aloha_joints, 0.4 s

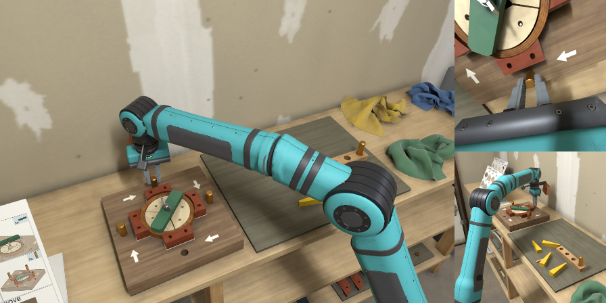R joints -54 23 71 0 85 45, 552 674 944, 0 1 -100, -16 99 0, 18. Camera -212 538 1710, 74 -8 -67, -11 -99 -1
[-0.941, 0.410, 1.235, -0.001, 1.486, 0.783, 0.16]

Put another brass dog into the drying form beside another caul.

[-0.940, 0.409, 1.237, 0.000, 1.486, 0.783, 0.30]
